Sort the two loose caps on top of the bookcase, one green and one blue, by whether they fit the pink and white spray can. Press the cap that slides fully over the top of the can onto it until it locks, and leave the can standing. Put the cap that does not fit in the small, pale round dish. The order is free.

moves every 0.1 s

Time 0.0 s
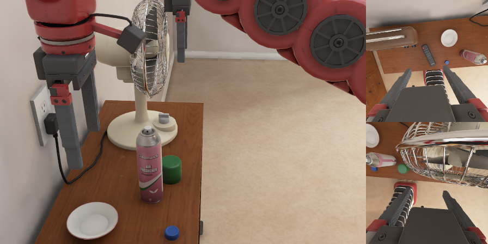C532 R500595478500600500506500600080e549532471 L467583361500600500506500600080e514520347

R501498499 L503499499
L506502507500500501500
L511508521500500502500e503512505
R501499498 L517514535500500503500e506524509
L522519548501500504500e510526516
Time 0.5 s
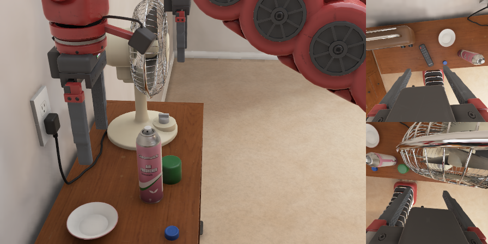C532 R500594478500600500506500600080e548532471 L469585366499600499506501600080e515523348

L524521557501499505500e515522523
L528525562501499505500e517521530
L530526563500498506500e521520534
R502499499 L531527563499498507500e523527538
L531528562499498509500
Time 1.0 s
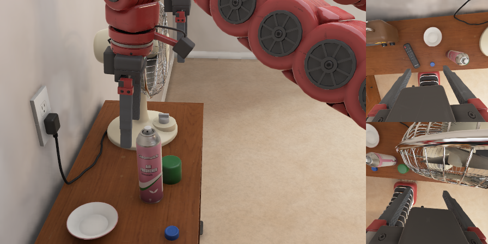C532 R500595478500600500506500600080e549532471 L479595392490600498504502600080e522531359

L531528561498498510500
L532530559498497511500e531523544
L532533557497497512500e533530547
L531535557498497513500
L528538555498496515500
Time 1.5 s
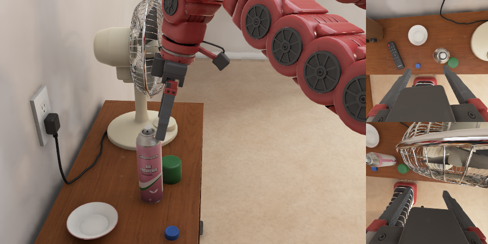C532 R500595478500600500506500600080e549532471 L490607413478597494500506600080e535542377

L525541552498496517500e537530547
Re496502500 L520546549499496519500e538533546
L516551546500496520500
L508555543502496522500
L501558538503496523500
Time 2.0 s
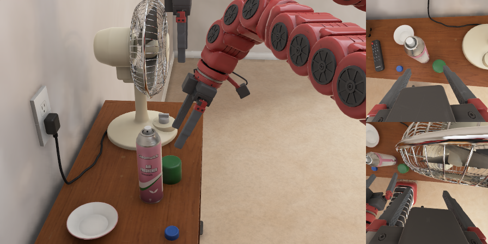C532 R500595478500600500506500600080e549532471 L497628434453588490491507599080e549554396

L496554530504498522500
L494547522505499519500
L494532512504500513500
L497518504
R501498498 L498506501
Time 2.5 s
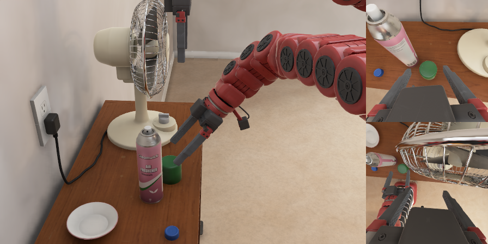C532 R500595478500600500506500600080e548532471 L495643442437577492488501599080e556567407

hold
hold
hold
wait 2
L501497497e499496502
L501496497
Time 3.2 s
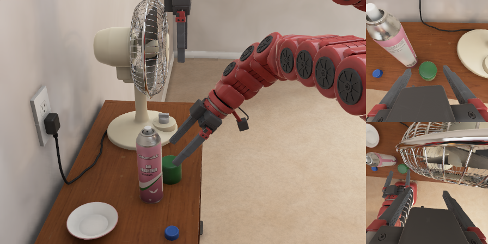C532 R500595478500600500506500600080e548532471 L494644442436577493489500599080e556567407

L501496497
hold
hold
hold
L496515499
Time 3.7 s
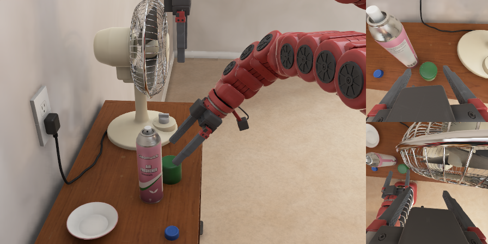C532 R500595478500600500506500600080e548532471 L494643442436577493489500599080e556566407

L491531500
L488541499
L489539498
L491529497
L495520496
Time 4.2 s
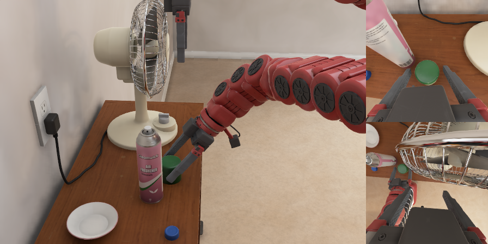C532 R500595478500600500506500600080e548532471 L490657442437577492488501599080e556579409

L497509498
hold
hold
hold
hold
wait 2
